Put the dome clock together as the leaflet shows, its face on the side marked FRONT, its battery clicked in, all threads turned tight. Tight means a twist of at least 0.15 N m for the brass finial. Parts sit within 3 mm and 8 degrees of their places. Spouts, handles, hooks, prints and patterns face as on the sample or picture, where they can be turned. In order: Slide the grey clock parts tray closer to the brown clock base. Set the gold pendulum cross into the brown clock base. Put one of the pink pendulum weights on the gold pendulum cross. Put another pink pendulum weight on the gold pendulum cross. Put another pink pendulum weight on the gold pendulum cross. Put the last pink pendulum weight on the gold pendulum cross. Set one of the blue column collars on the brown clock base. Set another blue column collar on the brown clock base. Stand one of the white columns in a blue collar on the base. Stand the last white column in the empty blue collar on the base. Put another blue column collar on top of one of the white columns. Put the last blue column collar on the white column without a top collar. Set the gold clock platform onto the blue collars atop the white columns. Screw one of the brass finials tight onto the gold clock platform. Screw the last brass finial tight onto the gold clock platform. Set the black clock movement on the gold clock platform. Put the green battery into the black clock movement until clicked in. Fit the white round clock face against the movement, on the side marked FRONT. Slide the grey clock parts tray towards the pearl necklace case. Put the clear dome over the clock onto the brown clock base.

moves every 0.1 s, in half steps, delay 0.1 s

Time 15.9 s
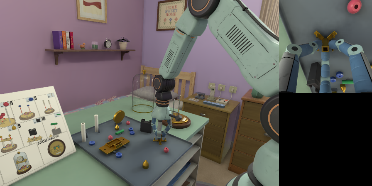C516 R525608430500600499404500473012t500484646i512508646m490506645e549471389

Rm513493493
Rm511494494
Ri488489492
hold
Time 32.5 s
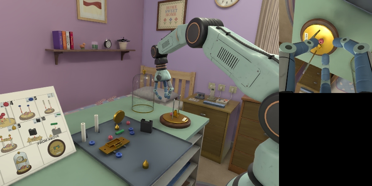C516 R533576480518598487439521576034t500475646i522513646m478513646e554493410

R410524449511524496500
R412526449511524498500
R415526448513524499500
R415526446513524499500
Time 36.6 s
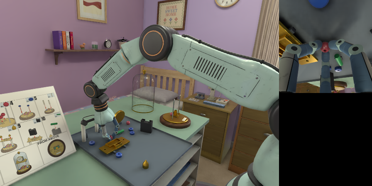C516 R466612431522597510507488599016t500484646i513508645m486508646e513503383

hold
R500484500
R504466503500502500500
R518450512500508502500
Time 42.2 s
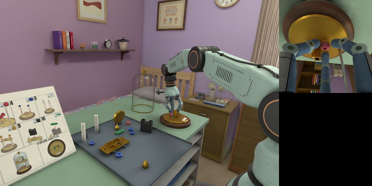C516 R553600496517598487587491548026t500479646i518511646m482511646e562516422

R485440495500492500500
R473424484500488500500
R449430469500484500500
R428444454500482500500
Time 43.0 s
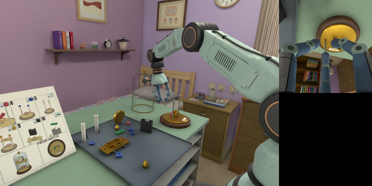C516 R529581482520598492575490565027t500479646i518511646m482511646e551497411

R407498444500484502500
R404496441500482502500
R405494444500482500500
R407494444498482500500
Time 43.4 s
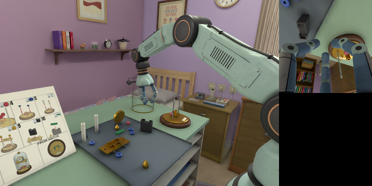C516 R508580470520598495566491575027t500479646i518511646m482511646e541493403

R409492446498482500500
R405490444500482500500
R405490444500482500500
R405488444500482502500
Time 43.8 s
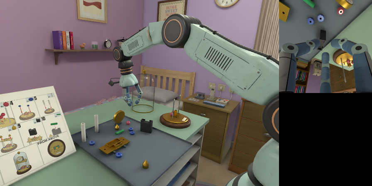C516 R488578458521598497555490583027t500479646i518511646m482511646e531493397

R407488444500482500500
R409490445500484500500
R411496447498484500500
R422502453498484500500
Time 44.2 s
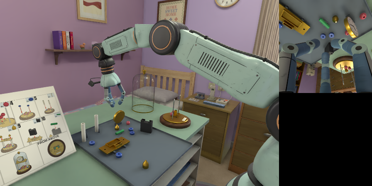C516 R465575444522598500542491590027t500479646i518511646m482511646e518502389

R442514466500488500500
R466518479500492500500
R486512491
R496504499
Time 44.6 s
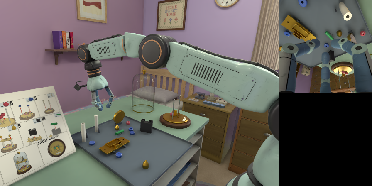C516 R456578439522598502536490593027t500479646i518511646m482511646e513509387

hold
hold
R500500500
B501497500
B503492500
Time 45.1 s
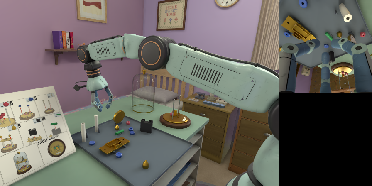C516 R456578439522598501536491593027t500479646i518511646m482511646e512510387

B506486500
B508481500
B510477500
B511473501
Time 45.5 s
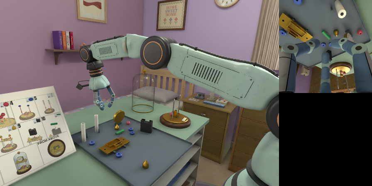C516 R459578446522598502536491593027t500479646i518511646m482511646e516510395

B513469501
B514466500
B515465500
B515464501
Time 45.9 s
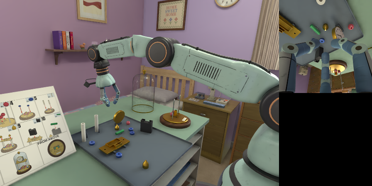C516 R464578460522598502536491593027t500479646i518511646m482511646e521510410

B514465501
B514466500
B513468500
B512470500
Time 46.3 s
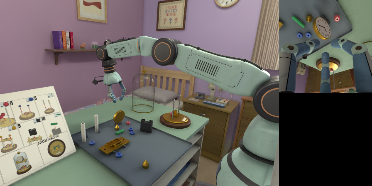C516 R469578473522598501535491593027t500479646i518511646m482511646e526510421

B511474500
B509479500
B507484501
B505489501
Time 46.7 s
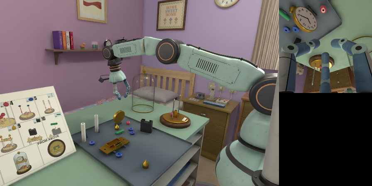C516 R474578486522598501535491593027t500479646i518511646m482511646e531510434

B502494500
hold
hold
hold
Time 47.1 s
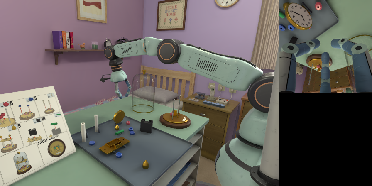C516 R475578488522598501535491593027t500479646i518511646m482511646e532510436

hold
hold
hold
hold
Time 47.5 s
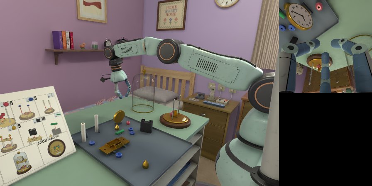C516 R475578488522598502535491593027t500479646i518511646m482511646e532510436

R497490495501500504500
R492484490504502511500
R486502481505502515500
R481534474506502520500
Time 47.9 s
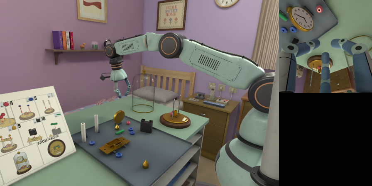C516 R474577486516599503537491593027t500479646i518511646m482511646e533505434

R477564473507502526500
R477582471508504532500
R486588479510504533500
R494586491510504533500
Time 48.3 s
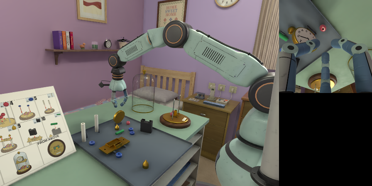C516 R469591480497600509540493591027t500479646i518511646m482511646e536494430

R498572498507502526500
R502550500505500517500
R502526500502500511500
hold
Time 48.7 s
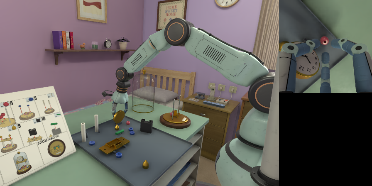C516 R468605480481597514543496590027t500479646i518511646m482511646e538492431

R500500500
hold
R500502500
R498514502
R495526503500500498500
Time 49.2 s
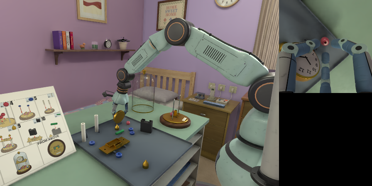C516 R468606480480597514543496590027t500479646i518511646m482511646e538492431

R495530505
R495528503
R498518502
hold
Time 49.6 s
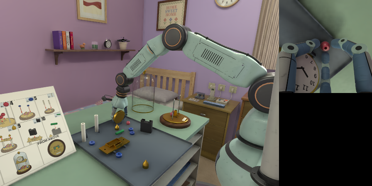C516 R467612480481597513543496590027t500479646i518511646m482511646e536497432

hold
Rt500504500i497498500m504498500
hold
Rt500504500m504498500
Rt500504500i497498500m504498500
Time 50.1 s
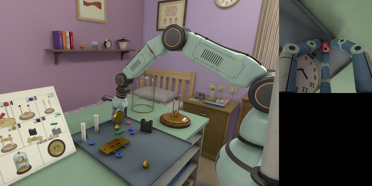C516 R467612480481597514543496590021t500482646i516509646m484509647e536497432

Rt500504500i497498500m504497500
Rt500499500m500499500
Rt500502499i497498499m504497498
Rt500506497i493496496m508496495
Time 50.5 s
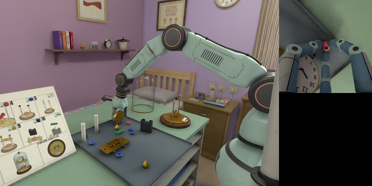C516 R467612480481597514543496590018t500483647i515508647m485508647e536497432

Rt500509496i490495495m511494494
Ri490495494
hold
Rm510495495
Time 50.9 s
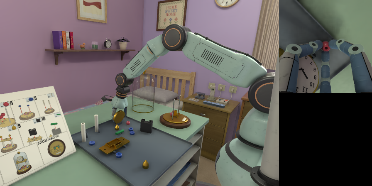C516 R467612480481597514543496590015t500485646i514508646m487507646e536497432

Ri491495495
R500498500
R500484500
R502466500
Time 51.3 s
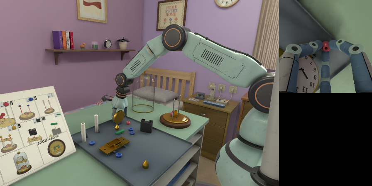C516 R467612480481597514543496590015t500485646i514508645m487507646e536496432

R508444500500498500500
R518428502500496500500
R540424504500494500500
R562432507500494500500
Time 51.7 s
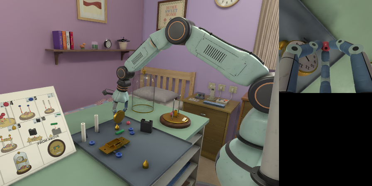C516 R470598481480597514541496591015t500485646i514508645m487507646e542486430

R582454509498494500500
R596478510498494500500
R600494510500494500500
R600502512500496500500
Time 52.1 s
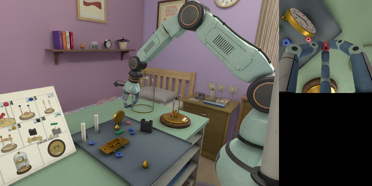C516 R486590482479597512537496593015t500485646i514508645m487507646e551476429

R600500510498496500500
R600494510498494500500
R600488510500494500500
R600482510500494500500
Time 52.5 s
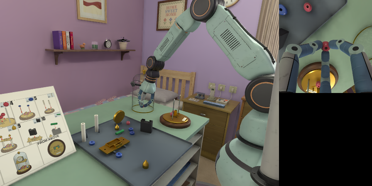C516 R508590484478597511533497594015t500485646i514508645m487507646e563468430

R598474510500494500500
R594468511500494500500
R594462511498494500500
R592458509
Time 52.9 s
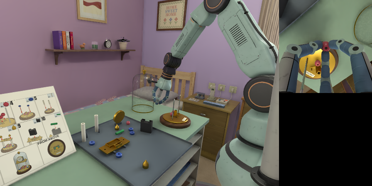C516 R529584487476597510529497596015t500485646i514508645m487507646e575461427

R594462509500496498500
R594474509500494498500
R588498510498494500500
R574522509498494500500
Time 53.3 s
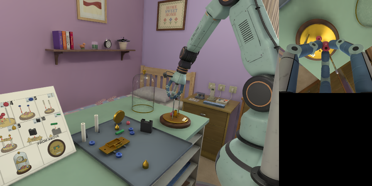C516 R552576489475596509525498597015t500485646i514508645m487507646e588455424

R551548509
R532564505500496500500m510496495
R514558501
R506542501
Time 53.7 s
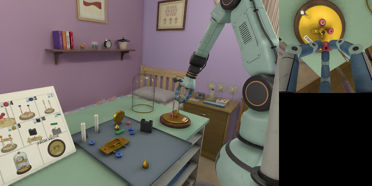C516 R562587490474596507521499598015t500485646i514508645m487508646e589459432

R502520500
hold
hold
hold
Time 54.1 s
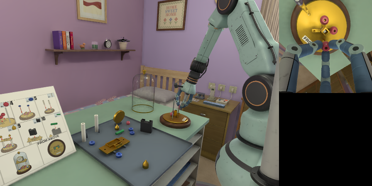C516 R563591490474596507521499598015t500485646i514508645m487508646e589460433

R495510503501498496500
R493522505499498494500
R495530503497500493500
R498530502
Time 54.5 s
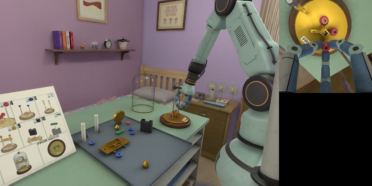C516 R562594490477597506520498598015t500485646i514508645m487508646e587462435

R498524500
R500520500
R500510500
R500504500
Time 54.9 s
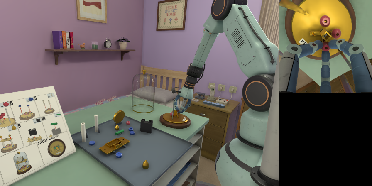C516 R562599490478597506521499598015t500485646i514508645m487508646e586465439

hold
hold
R500504500
R500508500t500505498i492497497m507497497
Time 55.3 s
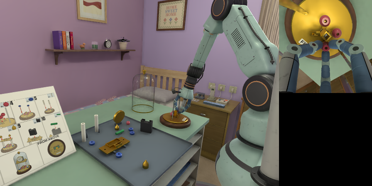C516 R562600490478597506521499598015t500485646i514508645m487508646e586465439

Rt500502499i497499499m502499499
Rt500499500i501500500m499501500
Rt500497500i503501500m497502500
Rt500496500i503501500
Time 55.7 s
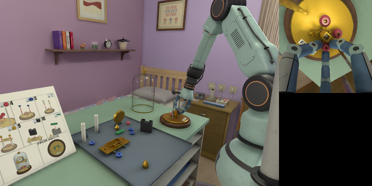C516 R562600490478597506521499598017t500484646i515508646m486509646e586466440

Ri501501500m497502500
Rt500497500i501501500
Ri501501500m498501500
hold
Rt500499501i501501501
hold
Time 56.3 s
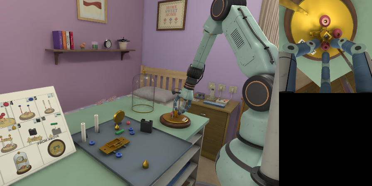C516 R562600490478597506521499598026t500479647i518510647m482511646e586466440

Rm499500500
hold
R500498500
R502484498
R504466499t500496500i503502500m497502501
R502442498496502499500
R498424498490504498500
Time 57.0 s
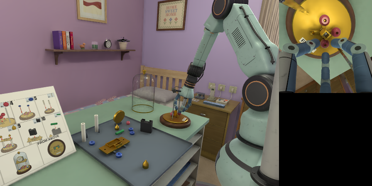C516 R562595490478597506521499598030t500477647i519511647m480511647e587462435

R490408498488504498500m499501500
R480406496488504498500
R464420495490504498500
R451444492490504498500
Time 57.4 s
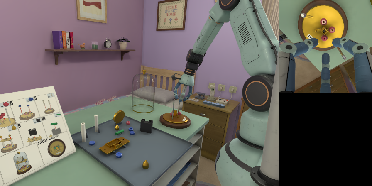C516 R560578490480598500524505597034t500475647i521512647m479513647e588457427

R437482489490504498500
R427518487490504498500
R421546486490506500500
R419560485488506500500
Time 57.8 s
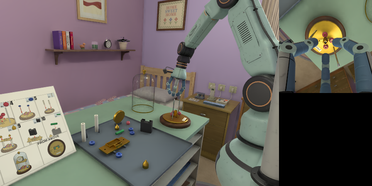C516 R547573487482598493527511596034t500475647i521512647m479513647e583457427

R417562485488504500500
R415558485488504498500
R411552484490506498500
R408546483490506500500
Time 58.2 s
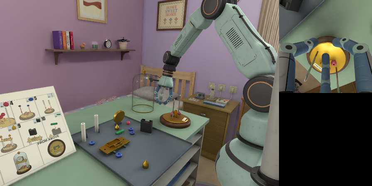C516 R529586484483597485531520593034t500475647i521512647m479513647e572467435

R406536483490504500500
R404528482488504498500
R402520482488506498500
R400520481490506498500
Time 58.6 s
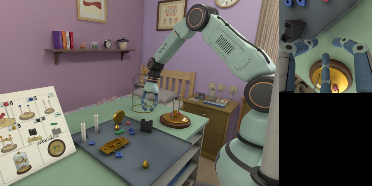C516 R509594480485596478535526590034t500475647i521512647m479513647e559478440

R409526483490504498500
R426534485492504500500
R453536490494504501500
R476532497496502499500
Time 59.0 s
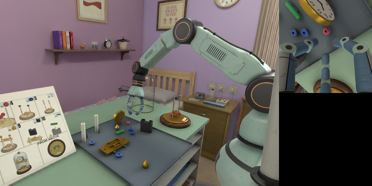C516 R488601475486595470539533586034t500475647i521512647m479513647e546494442

R492520498
hold
R500500500500500502500
hold
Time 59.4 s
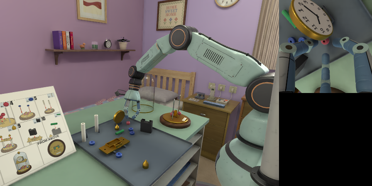C516 R486605475486594469540534586034t500475647i521512647m479513647e545496443

hold
R498514498
R497528493498502500500
R496534489
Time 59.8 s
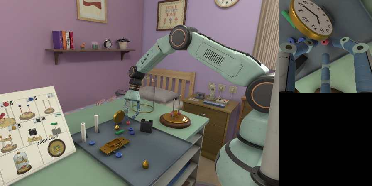C516 R486606475486594469539534585034t500475647i521512647m479513647e545497443

R496530491500500500500
R497518493
R500506498
hold
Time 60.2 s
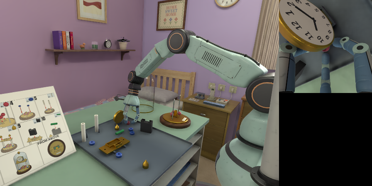C516 R485612473486594468540535585034t500475647i521512647m479513647e543500443

Rt500506500i495497500m505497500
hold
Rt500506500i495497500m505497500
Rt500506500i495497500m505497500
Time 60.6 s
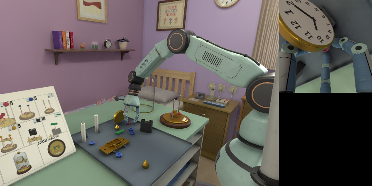C516 R485612473486594468540535585027t500479647i518511647m482511647e543500443

Rt500506500i495497500m505497500
Rt500506500i495497500m505497500
Rt500500499i495497499m501499499
Rt500504498i495497497m505496497
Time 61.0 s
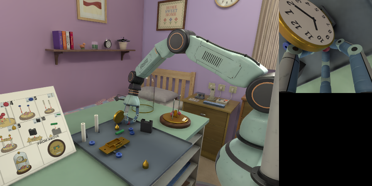C516 R485612473486594468540535585017t500484648i514508648m486509648e543500443

Rt500508496i492495495m509494495
hold
Ri493496496
hold
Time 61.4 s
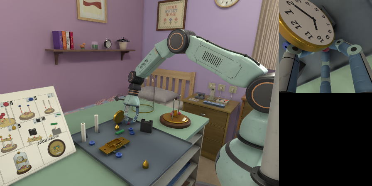C516 R485612473486594468540535585015t500484647i513507647m486508647e543500443

hold
R500484498
R507468497500504498500
R524452491503514496500
